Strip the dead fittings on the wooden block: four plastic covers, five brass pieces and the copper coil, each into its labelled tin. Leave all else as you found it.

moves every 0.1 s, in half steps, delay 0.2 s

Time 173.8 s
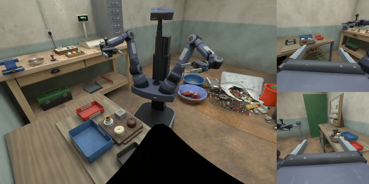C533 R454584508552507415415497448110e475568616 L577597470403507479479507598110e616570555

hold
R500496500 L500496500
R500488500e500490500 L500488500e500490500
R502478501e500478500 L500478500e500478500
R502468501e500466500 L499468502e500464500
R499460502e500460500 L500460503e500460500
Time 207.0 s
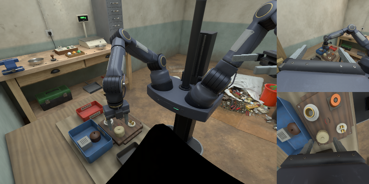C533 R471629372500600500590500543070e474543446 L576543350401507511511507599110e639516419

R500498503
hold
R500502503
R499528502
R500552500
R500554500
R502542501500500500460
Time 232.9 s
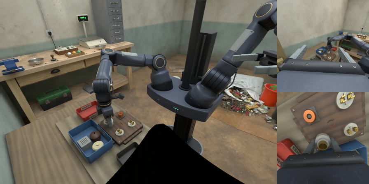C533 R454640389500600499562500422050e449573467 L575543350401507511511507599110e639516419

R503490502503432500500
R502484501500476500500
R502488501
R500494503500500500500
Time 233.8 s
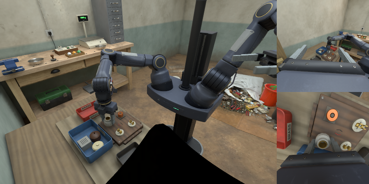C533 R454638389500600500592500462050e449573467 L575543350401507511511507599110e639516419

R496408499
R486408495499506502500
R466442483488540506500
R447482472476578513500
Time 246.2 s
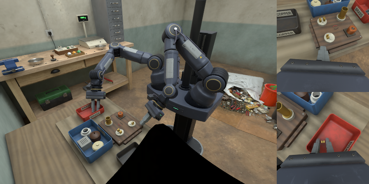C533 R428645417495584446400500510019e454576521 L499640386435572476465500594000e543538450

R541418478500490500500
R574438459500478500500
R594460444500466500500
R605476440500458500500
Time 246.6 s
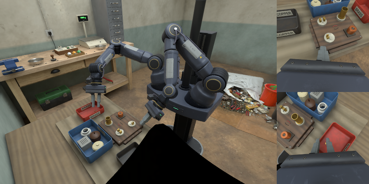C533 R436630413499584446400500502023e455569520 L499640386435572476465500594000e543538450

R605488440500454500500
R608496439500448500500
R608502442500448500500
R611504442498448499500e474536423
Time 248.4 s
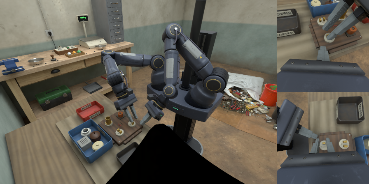C533 R490631384538584462429500430023e446578482 L499640386435572476465500594000e544538450

R500524500
R502514501
hold
hold
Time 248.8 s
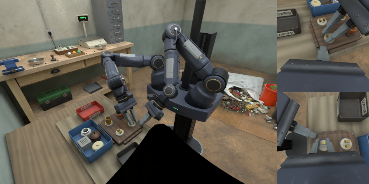C533 R489637384538584462429500430023e446582481 L499640386435572476465500594000e544538450

R503498500500500500477
hold
hold
hold
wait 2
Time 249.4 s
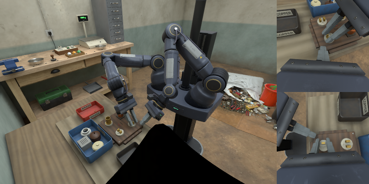C533 R489637384538584462429500430013e446582481 L499640386435572476465500594000e544538450

hold
R500490500
R501482498
R503486500
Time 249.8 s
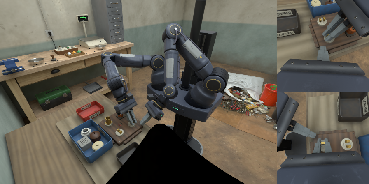C533 R489637384538584461429500430011e446581481 L499640386435572476465500594000e544538450

hold
hold
hold
R481486513500506500500
R456474530500514500500
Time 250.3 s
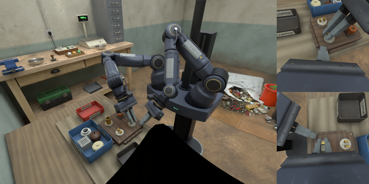C533 R489635384538584462429500430011e446580481 L499640386435572476465500594000e544538450

R429476548500534500500
R413488556500552500500e513470595
R400494561500568500500e522460600
R397498561500578500500e532444592
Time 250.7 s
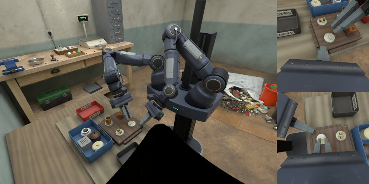C533 R478631391531584456418500443011e447575496 L499640386435572476465500594000e543538450

R396500563500584500500e541428574
R397502564502588501500e543422553
R399502565502586501500e542424535
R395504570500586500500e538434520
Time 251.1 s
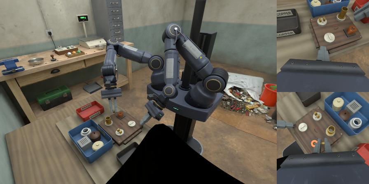C533 R455631404502584446400501497011e454562512 L499640386435572476465500594000e544538450

R399504568500578500500e529454511
R402506568502570501500e520470507
R419506558502552501500e510486507
R437504546499536502500e505496506
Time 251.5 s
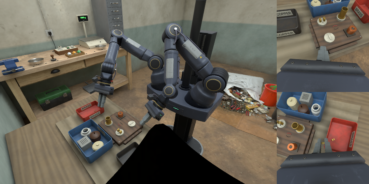C533 R433632418471584454416501554011e461551516 L499640386435572476465500594000e544538450

R467504526499518502500
hold
hold
hold
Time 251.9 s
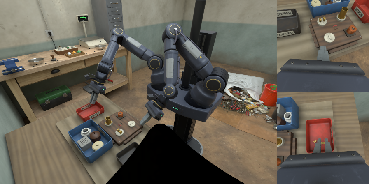C533 R422633426461584462430500571011e461551517 L499640386435572476465500594000e544538450

hold
hold
hold
R501498498
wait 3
R501526498
R501552498
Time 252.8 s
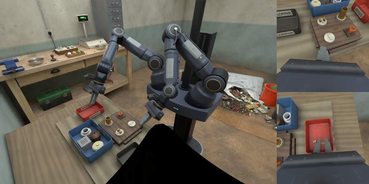C533 R422633426461584462430500571011e461551517 L499640386435572476465500594000e543538450

R501552498
R501538498500500500510
R503520500500500500508
R503508500
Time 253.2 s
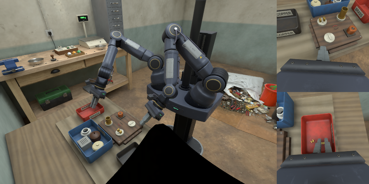C533 R421643426462584462430500571011e458557515 L499640386435572476465500594000e544538450

hold
hold
hold
hold
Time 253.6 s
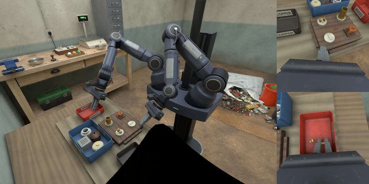C533 R422645426462584462430500571019e457558515 L499640386435572476465500594000e543538450

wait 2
R505460496e512478504 L501486498501500496500
R511422488502494501504e524456505 L498464496
R534412463502476501500e520460500 L480454483501498498500
R557428435500454500500 L467468471501496498500
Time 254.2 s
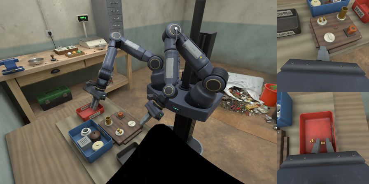C533 R422640425462584462430500571019e460553516 L498638386436573476465500594000e547534448

R571452415498434499500 L466496468501494498500
R578472408497424500500e467550481 L475518477501496498500
R585484406497414500500e453576469 L488518489
R586492407497410500500e447592450 L498506496
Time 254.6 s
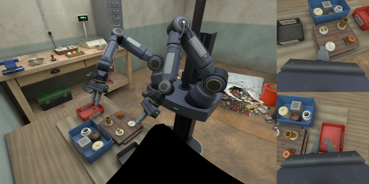C533 R434626411478584450409500541023e458555513 L492634380438574475462500592000e546531440

R587500410497410500500e449594427
R590508409497408500500e456592404
R587516412497416500500e468580391
R581520418497426500500
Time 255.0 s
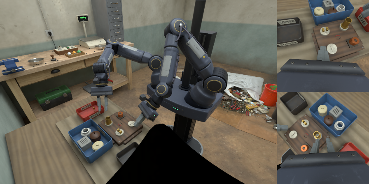C533 R452625392513583446403500477023e448574499 L491636379438574475462500592000e545532440

R569522431499444502500
R551520450500464500500
R529512469500480500500
R515506486
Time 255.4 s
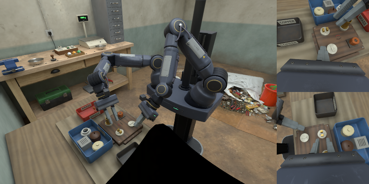C533 R468630376537583458425500434023e446584478 L491636379438574475462500592000e545532440

hold
R503500500
hold
hold
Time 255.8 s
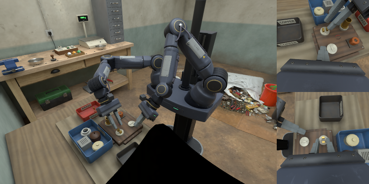C533 R470631373540583460428500430023e446585475 L491636379438574475462500592000e545532440

hold
R503514500 L501514498
R501528498 L501528498
R500530500 L501528498
R500522500500500500477 L503520500
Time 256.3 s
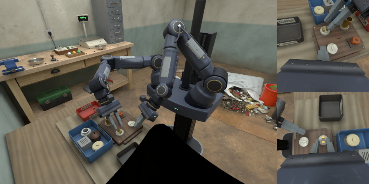C533 R470634373540583460428500430023e446586475 L491639379438574475462500592000e542535441

R503512500 L504512501
R503504500 L504514501
R501490498
R503480500
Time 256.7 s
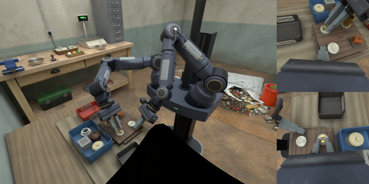C533 R470638373540583460428500430012e446588475 L491640379437573474462500592000e540537442

R503484500
L504514501501500496500
hold
hold
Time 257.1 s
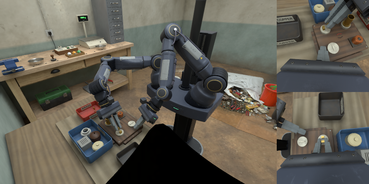C533 R470635373540582460428500430011e446587475 L491640379437573474462500592000e540537442

R487474511499504502500
R470452525499512502500
R445452546500528500500
R421466562501544498500
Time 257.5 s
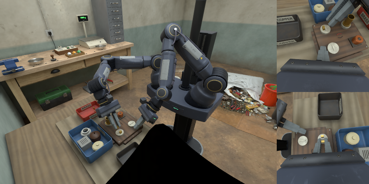C533 R467630376538583458426499433011e446584478 L491640379437573474462500592000e540537442

R409484572500558500500
R409496572500564500500e515468599
R405504574500568500500e521466591
R406510573500568500500e526460577
